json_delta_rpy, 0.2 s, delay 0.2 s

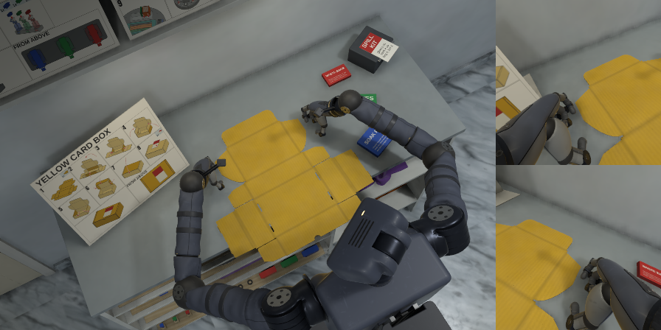R 617 -157 875, -20 35 -91, 98 11 -17, 30, tips 16 16 107, 16 78 108, 6 44 74, -10 40 66, -21 39 60. L 607 196 875, -18 -36 -91, -98 6 17, 31, tips 16 -15 107, 16 -78 107, 6 -44 75, -10 -40 66, -22 -39 60. Base. Camera -132 301 2530, 40 -11 -91, -45 -89 -9

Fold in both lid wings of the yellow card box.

{"right": {"position": {"x": -0.2, "y": -0.3, "z": -11.8}, "rotation": {"roll": 0.0, "pitch": 0.0, "yaw": 0.5}}, "left": {"position": {"x": -0.1, "y": -0.1, "z": -11.1}, "rotation": {"roll": 0.0, "pitch": 0.0, "yaw": 0.5}}}
